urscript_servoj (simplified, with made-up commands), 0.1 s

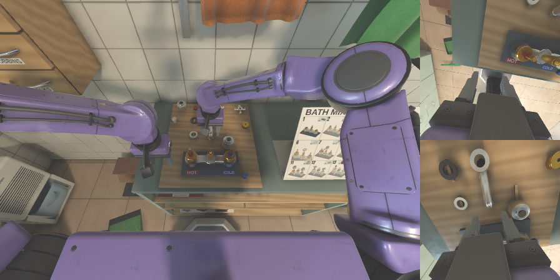R joints 120 3 46 87 -36 -65 79, 507 -1 91, 4 0 -100, 0 -100 0, 50. L joints 155 36 34 138 -39 -64 83, 335 157 163, -1 0 -100, 2 -100 0, 51. Torso joints 687. Base. Head 0 57. Camera 120 0 629, 54 0 -84, 0 -100 0
right: servoj([2.0938, 0.0491, 0.8091, 1.5185, -0.6230, -1.1305, 1.3803])
right: rq_move(119)
left: servoj([2.7082, 0.6303, 0.5903, 2.4115, -0.6753, -1.1136, 1.4521])
left: rq_move(116)
set_torso([0.687])
set_base([0.000, 0.000, 0.0000])
set_head([0.0002, 0.9996])

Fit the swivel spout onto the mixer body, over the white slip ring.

right: servoj([1.9292, -0.0275, 0.8083, 1.1375, -0.5799, -1.2397, 1.2334])
left: servoj([2.7089, 0.6317, 0.5908, 2.4098, -0.6715, -1.1169, 1.4500])
set_base([0.000, 0.000, -0.0003])
